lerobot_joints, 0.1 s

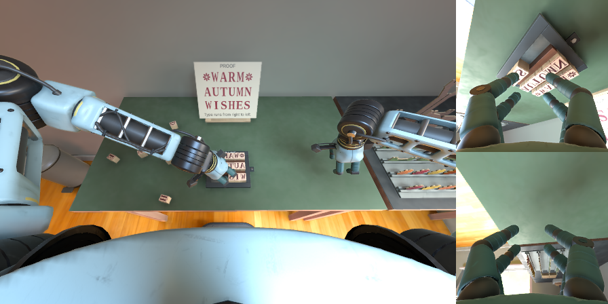R joints 112 81 -127 131 -110 95 -122, 342 -382 118, -4 -39 -92, 99 -12 1, 39, tips 18 -27 131, 19 27 131, -19 28 131, -19 -27 131. L joints 100 31 -120 135 56 -55 -25, 333 13 89, 25 -30 -92, 78 63 0, 40, tips 18 28 132, 19 -28 131, -19 -27 131, -19 27 131. Torso joints 700. Base. Head 0 60. Camera 119 -1 583, 50 0 -87, 0 -100 0
{"right_j1.pos": 112.0, "right_j2.pos": 80.9, "right_j3.pos": -126.9, "right_j4.pos": 131.0, "right_j5.pos": -110.1, "right_j6.pos": 95.4, "right_j7.pos": -122.1, "right_grip.pos": 35, "right_thumb_x.pos": 18.4, "right_thumb_y.pos": -27.4, "right_thumb_z.pos": 130.8, "right_index_x.pos": 18.6, "right_index_y.pos": 27.4, "right_index_z.pos": 131.3, "right_middle_x.pos": -18.6, "right_middle_y.pos": 27.7, "right_middle_z.pos": 131.3, "right_ring_x.pos": -18.6, "right_ring_y.pos": -27.4, "right_ring_z.pos": 130.8, "left_j1.pos": 100.1, "left_j2.pos": 30.9, "left_j3.pos": -119.8, "left_j4.pos": 135.0, "left_j5.pos": 55.5, "left_j6.pos": -54.8, "left_j7.pos": -25.4, "left_grip.pos": 36, "left_thumb_x.pos": 18.4, "left_thumb_y.pos": 28.4, "left_thumb_z.pos": 131.6, "left_index_x.pos": 18.6, "left_index_y.pos": -27.6, "left_index_z.pos": 131.2, "left_middle_x.pos": -18.6, "left_middle_y.pos": -26.7, "left_middle_z.pos": 131.3, "left_ring_x.pos": -18.6, "left_ring_y.pos": 26.9, "left_ring_z.pos": 131.2, "t1.pos": 700.5, "forward.pos": 0.0, "left.pos": 0.0, "turn_left.pos": 0.0, "pan.pos": -0.1, "tilt.pos": 60.2}

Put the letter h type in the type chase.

{"right_j1.pos": 112.0, "right_j2.pos": 80.9, "right_j3.pos": -126.9, "right_j4.pos": 131.0, "right_j5.pos": -110.2, "right_j6.pos": 95.4, "right_j7.pos": -122.1, "right_grip.pos": 35, "right_thumb_x.pos": 18.4, "right_thumb_y.pos": -27.5, "right_thumb_z.pos": 130.7, "right_index_x.pos": 18.6, "right_index_y.pos": 28.3, "right_index_z.pos": 131.3, "right_middle_x.pos": -18.6, "right_middle_y.pos": 27.4, "right_middle_z.pos": 131.4, "right_ring_x.pos": -18.6, "right_ring_y.pos": -27.2, "right_ring_z.pos": 130.7, "left_j1.pos": 95.9, "left_j2.pos": 30.7, "left_j3.pos": -117.1, "left_j4.pos": 138.1, "left_j5.pos": 50.6, "left_j6.pos": -71.4, "left_j7.pos": 6.0, "left_grip.pos": 36, "left_thumb_x.pos": 18.4, "left_thumb_y.pos": 29.0, "left_thumb_z.pos": 131.6, "left_index_x.pos": 18.6, "left_index_y.pos": -27.7, "left_index_z.pos": 131.1, "left_middle_x.pos": -18.6, "left_middle_y.pos": -27.2, "left_middle_z.pos": 131.4, "left_ring_x.pos": -18.6, "left_ring_y.pos": 27.7, "left_ring_z.pos": 131.4, "t1.pos": 700.5, "forward.pos": 0.0, "left.pos": 0.0, "turn_left.pos": 0.0, "pan.pos": 0.1, "tilt.pos": 60.1}
